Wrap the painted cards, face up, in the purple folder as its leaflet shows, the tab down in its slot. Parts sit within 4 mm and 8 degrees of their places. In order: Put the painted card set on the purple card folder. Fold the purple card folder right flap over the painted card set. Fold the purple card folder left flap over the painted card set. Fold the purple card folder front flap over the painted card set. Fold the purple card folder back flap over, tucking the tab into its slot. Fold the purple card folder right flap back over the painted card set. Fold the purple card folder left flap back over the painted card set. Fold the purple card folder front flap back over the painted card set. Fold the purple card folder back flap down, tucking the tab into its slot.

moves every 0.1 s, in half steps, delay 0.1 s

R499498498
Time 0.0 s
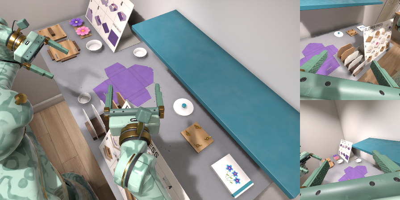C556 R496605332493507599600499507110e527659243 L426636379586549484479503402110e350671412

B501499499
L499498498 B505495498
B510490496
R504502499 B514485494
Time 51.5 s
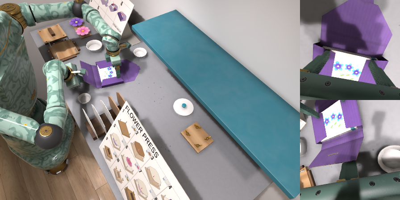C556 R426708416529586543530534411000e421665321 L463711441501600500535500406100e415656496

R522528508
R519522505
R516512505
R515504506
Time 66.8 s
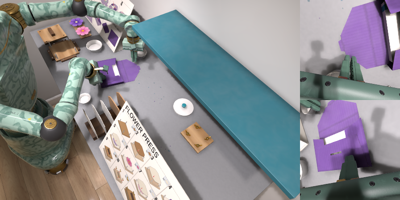C556 R449709424530585543531534411000e423665328 L488710460504599485402507520003e417651492

L492518526516540495500
L494524512509522498500
L496522501504510499500
L498516497
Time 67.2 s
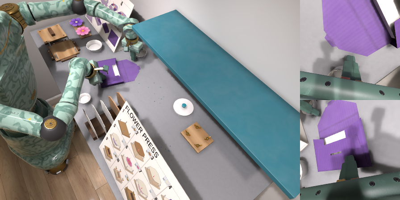C556 R449709424530585543531534411000e423665328 L486714465505600496414506550000e417651494

L498510497
L496506495
L495506491500500503500
L493506488
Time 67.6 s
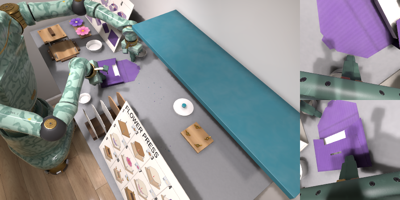C556 R449709424530585543531534411000e423665328 L486716465506600497414506551000e416651494

L494504489497500502500
R498510501 L497500492495500504500
L497498492488500507500
L497496492480500510500
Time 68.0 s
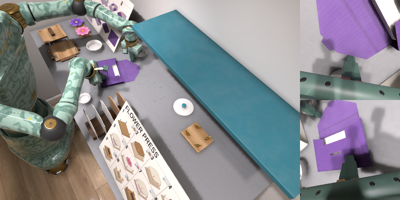C556 R449709424530585543531534411000e423665328 L485716464504600497414505552000e417651493

L497492492476502508500
L498490494475502507500
L496488495475502504500
L495486494480502503500
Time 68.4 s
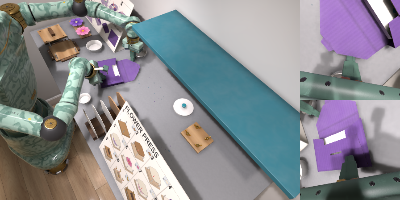C556 R449709424530585543531534411000e423665328 L485715464498598481415508551000e417653493

L496490495488500501500
hold
hold
L495488494498500504500
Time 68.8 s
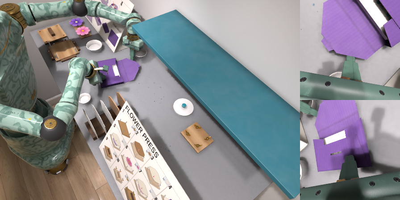C556 R449709424530585543531534411000e423665328 L484713464497596472415512551000e416654495

L491476492498500507500
L487472490499500508500
L484472489500500510500
L480474488499500508500
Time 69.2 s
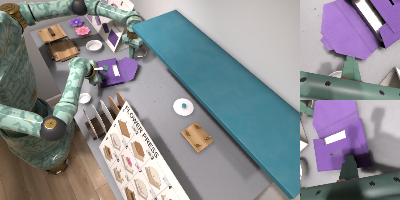C556 R449709424530585543531534411000e423665328 L483709463494596472415509551000e416651495

L480476488499500506500
L487482493503500500500
L494486499505500494500
L504484512507498487500
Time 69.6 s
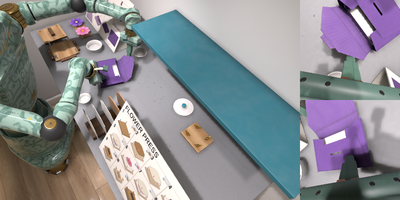C556 R449709424530585543531534411000e423665328 L480704462491596474415506552000e415648496

L510484520508494484510
L514492505503480490500
L516500485496464501513
L518504474491450507500
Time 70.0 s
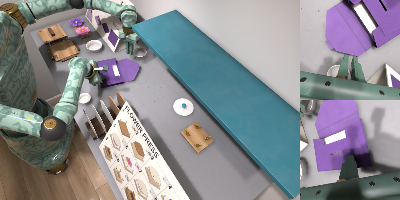C556 R449709424530585543531534411000e423665328 L481701463502597478412512546010e413647501

L521504468489442509513
L521504466490440510500
L523504467489440509512
L522504470489444509500
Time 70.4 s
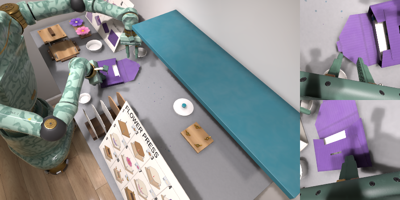C556 R449709424530585543531534411000e423665328 L486702457506596472400507505036e415649497

L520504474489450509500
L516516478494468505500
L512526483498484501500
L507518492
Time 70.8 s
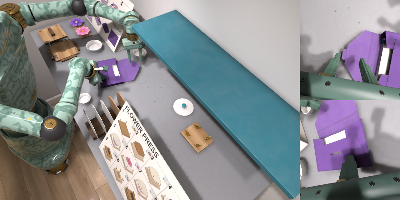C556 R449709424530585543531534411000e423665328 L490704451511594468405500469048e416652494

L502506499499500498503
hold
L500500500500500500500
hold
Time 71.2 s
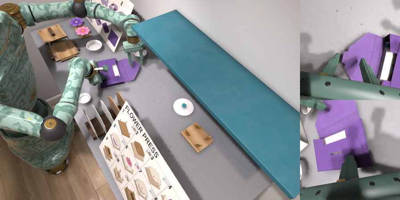C556 R449709424530585543531534411000e423665328 L491707450512594468406500467051e417654493

hold
hold
L500510500
L502520499500502500500
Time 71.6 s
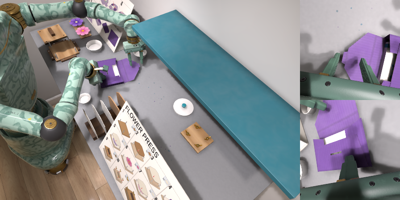C556 R449709424530585543531534411000e423665328 L491707450512594468406500467051e417654493

L502522499
L497518500
L494514499
L494510499
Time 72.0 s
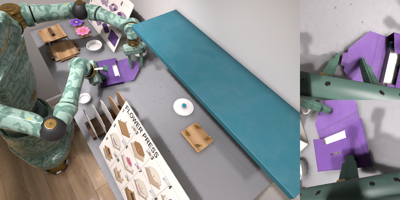C556 R449709424530585543531534411000e423665328 L491711449511594468405500468051e417656492

L494508499
L494506499
L495504496
L493506498500500500495
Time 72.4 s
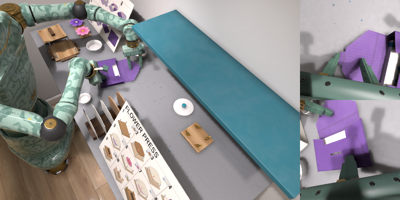C556 R449709424530585543531534411000e423665328 L490713449512594468405501467052e416657494

L493506498501498494500
L494506495504496489492
L496506495506494485500
L502502499506492482495
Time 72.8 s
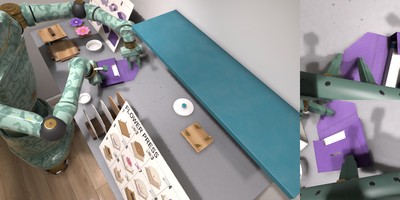C556 R449709424530585543531534411000e423665328 L489714449519594471407508465041e415658497

L500502500503494488500
L497502500501498494495
L496502498
L496502498
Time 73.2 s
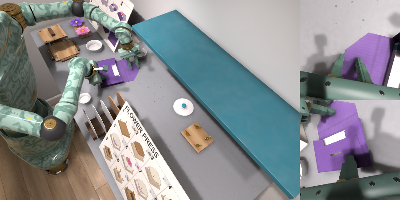C556 R449709424530585543531534411000e423665328 L489714449527592474409516462030e412659501

L494502499498502507500
L496504501495506514500
L498504501495506516500
L500502500495506514500
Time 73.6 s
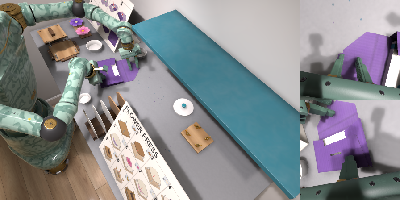C556 R449709424530585543531534411000e423665328 L488714448520593471407509464030e413658500

L503498500
L504494499500498497503
L503492500502496493500
L504492502502498496506
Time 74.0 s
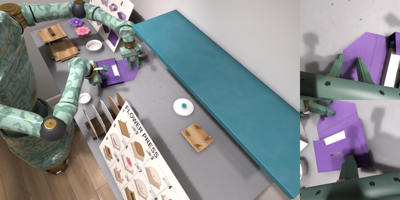C556 R449709424530585543531534411000e423665328 L488714448518594470407506465034e414658497

L504490502500502503500
L501488502496504508506
L498488501497504510500
L500488503497504510505
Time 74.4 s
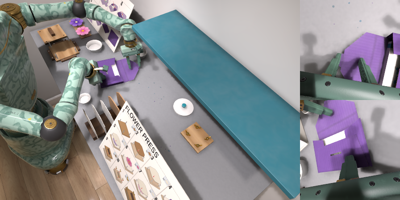C556 R449709424530585543531534411000e423665328 L489711449515594469406503466045e415657497

L502496506496504508500
L503506510496504508500
L501514512497502510500
L499516508497504510500
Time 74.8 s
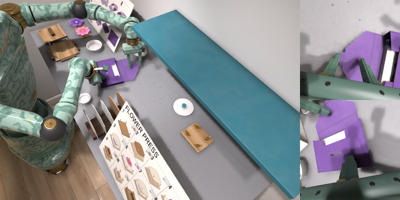C556 R449709424530585543531534411000e423665328 L489711450507594466405496469050e416656493

L498512504498502507500
L500504503500500503500
hold
hold
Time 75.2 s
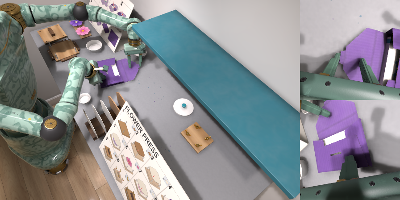C556 R449709424530585543531534411000e423665328 L489713451503594465405492470050e418657490

L499500498502498499500
L496500498500494497500
L495500496502494496500
L495502496502496493500
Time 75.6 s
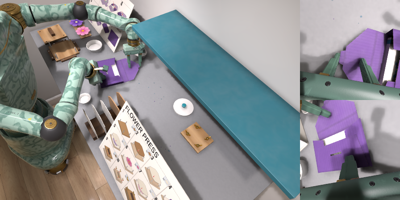C556 R449709424530585543531534411000e423665328 L488713451506594466406494467051e417657492

L494504495502498493500
L492506496504498492495
L494506495504496489500
L494504495503494488492
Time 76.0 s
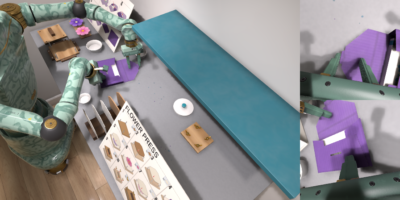C556 R449709424530585543531534411000e423665328 L488714451514594469406502465046e415657497

L500502497503494485500
L502502499506494485500
L502502499503496490500
L502500499500500497500
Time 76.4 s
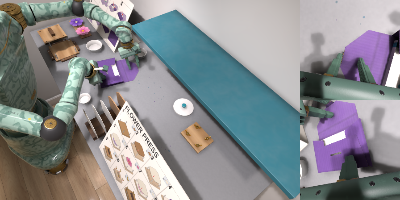C556 R449709424530585543531534411000e423665328 L488714450525593473409514461040e412658502

hold
L499502498500500500500
L499502498
hold
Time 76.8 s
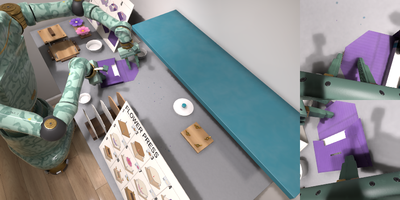C556 R449709424530585543531534411000e423665328 L488714450526593473409514461040e412658502

hold
L499502498502498499495
L496502495502498496491
L496502495
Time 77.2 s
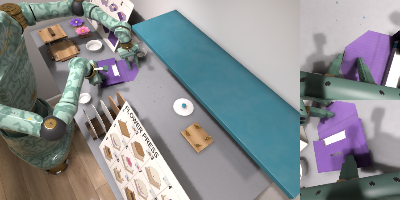C556 R449709424530585543531534411000e423665328 L488714450527593474410515460031e412658502

L496502498
L497504500498502507500
L497504500495504514500
L498504501495506516500
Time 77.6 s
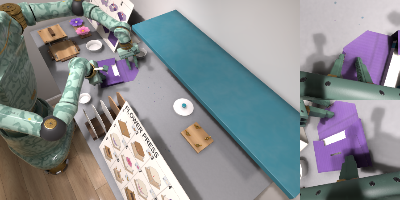C556 R449709424530585543531534411000e423665328 L487714449525593473409513461031e412658502

L498502501494506515500
L501498502496502505500
L503496500500498497503
L504492502502496493500
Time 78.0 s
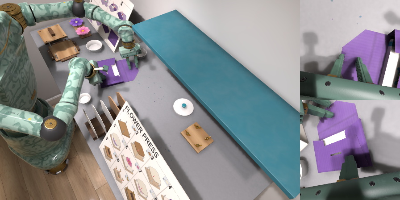C556 R449709424530585543531534411000e423665328 L487714450517594470407505463031e413658499

L504492502502498496505
L504490502500502503500
L503488500497504510506
L500486500496504511500
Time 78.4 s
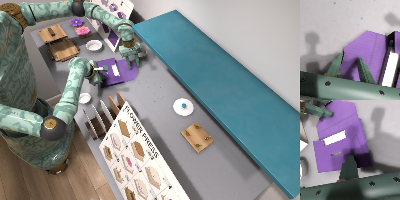C556 R449709424530585543531534411000e423665328 L488712450518594470407506463045e413657500

L498488501496504508505
L499496506496502508500
L501506512496502508500
L501514512497504510500
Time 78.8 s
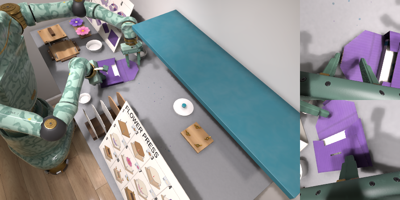C556 R449709424530585543531534411000e423665328 L487711451510594467406498465050e415656497

L497516510497504510500
L498510504498502507500
L500504503
hold
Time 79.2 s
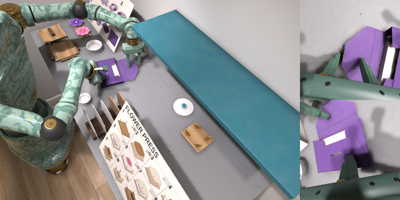C556 R449709424530585543531534411000e423665328 L487713452504594465406492467050e416657494

hold
L494500499
L490502497
L492500499
L492496499
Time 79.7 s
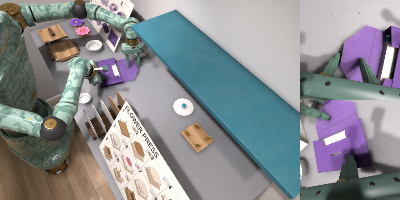C556 R449709424530585543531534411000e423665328 L486713452504594465406492467050e416657495

L493488498498502504500
L492478496496504508500
L488464494494504512500
L482454494495506516500
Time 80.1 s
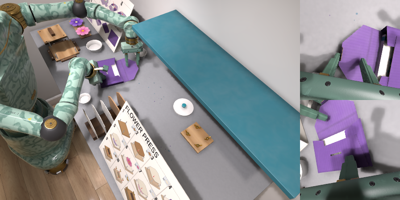C556 R449709424530585543531534411000e423665328 L485711452502593464406490468051e416655495

L474448490493508521500
L469446489491510525500
L463450485491510525500
L463458485490508520500
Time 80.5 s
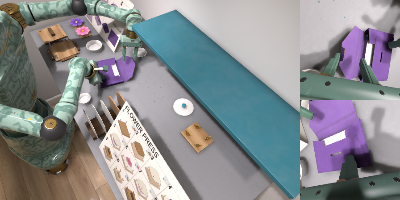C556 R449709424530585543531534411000e423665328 L480700451487591460407475474050e417650492

L471490489494506512500
L481520495
L490520497
hold
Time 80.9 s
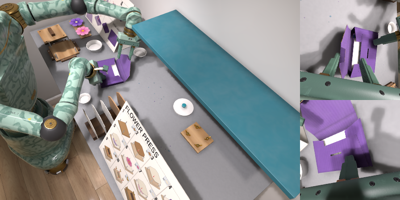C556 R449709424530585543531534411000e423665328 L474697448477587457409465479050e417649492

hold
L486496495500498500506
L471490489500498497516
L462486487502498493500
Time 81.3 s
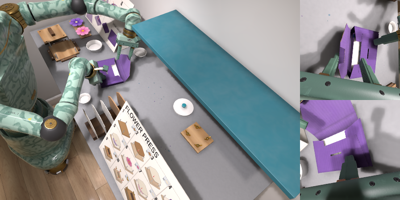C556 R449709424530585543531534411000e423665328 L472697448477587457409465479056e416649494

L458486485504496492514
L454490483504496489500
L448492479505496486512
L446498479505494486500
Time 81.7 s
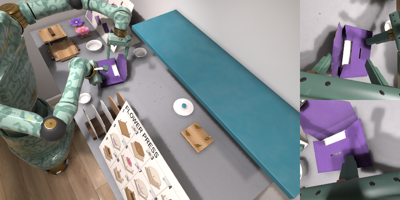C556 R449709424530585543531534411000e423665328 L463695444485590459407473475081e410649505

L448504479505494486504
R499510498 L454512483506494485500
R496510498 L458516485506494485500
L465520487504496489500
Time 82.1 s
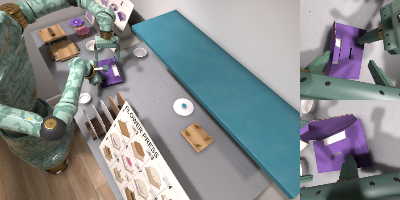C556 R449709424530585543531534411000e423665328 L452695440498593463406486470097e404650513

R493510498 L469524489503496490500
R490510497 L475524491504496492500
R490510497 L479524493504498492500
L486522495504498495500
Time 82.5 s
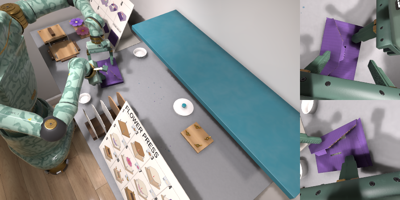C556 R449709424531585543531534411000e423666328 L445700437507594466406495466097e402653516

L493518501500498497500
L498514501
L501512502500500500500
hold
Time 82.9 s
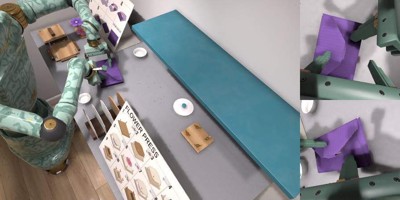C556 R448709424531585543531534411000e423666328 L443704437511594467406498465097e401655517

hold
hold
R493510498 L503500500
R492510496 L504500502
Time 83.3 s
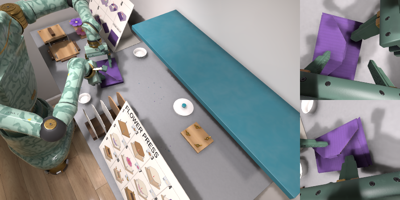C556 R448709424531585543531534411000e423666328 L444705437511594467406499465097e401655517

R493510498 L504502502
R493510498 L504502502
hold
hold
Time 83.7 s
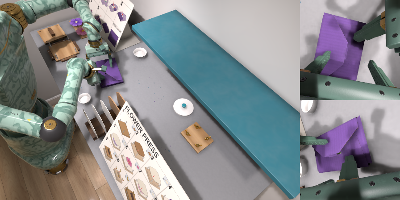C556 R447709423530585543531534411000e422666328 L445705437511594467406499465097e401655517

hold
R496510498
hold
R494510499
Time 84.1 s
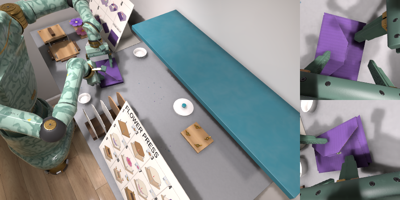C556 R447709423530585543531534411000e422666327 L445705437511594467406499465097e401655517

R494510499
L500502500
R497510500
hold
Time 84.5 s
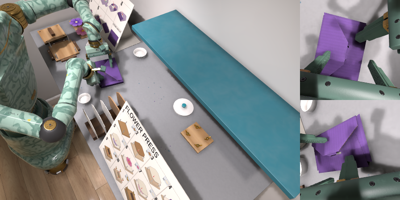C556 R447709423530585543531534411000e422666327 L445706437511594467406499465097e401655517

hold
hold
R496510498
L500502500
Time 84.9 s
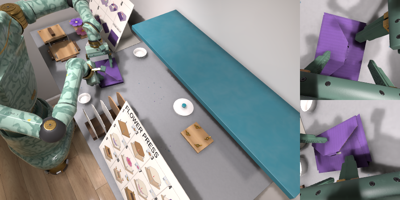C556 R446709423530585543531534411000e422666327 L445706437511594467406499465097e401655517

L499504498
L499506498
L499506498
L497506500
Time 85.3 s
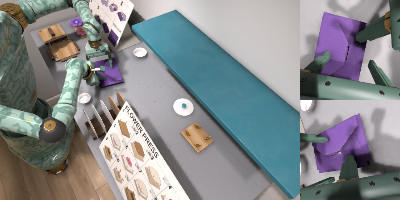C556 R446709423530585543531534411000e422666327 L444706437511594467406499465097e401655517

L497506500
L497508500
R500508500 L497508500
L499506498
